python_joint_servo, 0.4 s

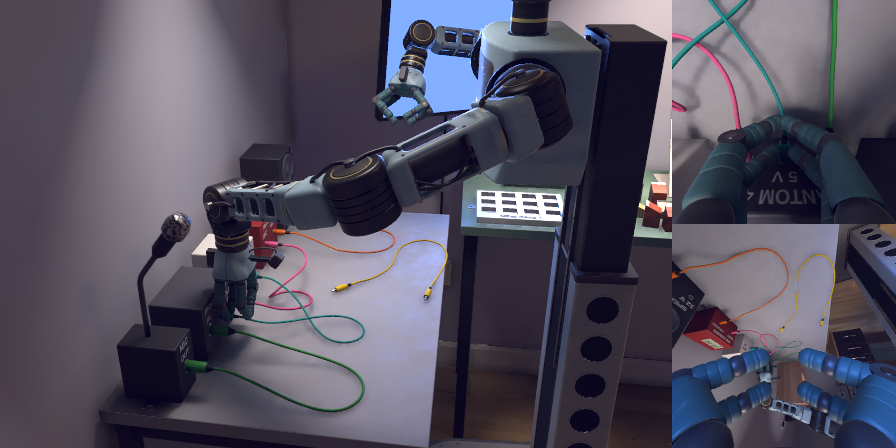R joints 106 128 -101 138 117 -80 -151, 275 -318 278, 19 57 -80, -95 32 0, 24, tips 19 -20 109, 19 20 109, -19 20 109, -19 -20 109. L joints 68 28 -87 67 74 -76 -55, 549 170 62, 0 0 -100, 9 100 0, 0, tips 19 2 131, 19 -7 132, -19 -11 131, -19 12 130. Torso joints 751. Base. Camera 240 1222 717, 11 -91 -41, -99 -11 -2
right.servo_j([1.843, 2.231, -1.759, 2.406, 2.040, -1.397, -2.641])
right.gripper.move(0.024)
right.move_thumb(0.019, -0.020, 0.109)
right.move_index(0.019, 0.020, 0.109)
right.move_middle(-0.019, 0.020, 0.109)
right.move_ring(-0.019, -0.020, 0.109)
left.servo_j([1.184, 0.489, -1.514, 1.170, 1.298, -1.319, -0.954])
left.gripper.move(0.000)
left.move_thumb(0.019, 0.002, 0.131)
left.move_index(0.019, -0.007, 0.132)
left.move_middle(-0.019, -0.011, 0.131)
left.move_ring(-0.019, 0.012, 0.130)
torso.move(0.751)
base.move(0.000, 0.000, 0.000)

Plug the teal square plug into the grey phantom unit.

right.servo_j([1.720, 1.696, -1.900, 2.419, 1.688, -1.102, -2.216])
right.move_index(0.019, 0.021, 0.109)
right.move_middle(-0.019, 0.021, 0.108)
left.servo_j([1.186, 0.511, -1.513, 1.212, 1.295, -1.326, -0.935])
left.gripper.move(0.026)
left.move_thumb(0.019, 0.021, 0.131)
left.move_index(0.019, -0.020, 0.131)
left.move_middle(-0.019, -0.022, 0.131)
left.move_ring(-0.019, 0.024, 0.132)
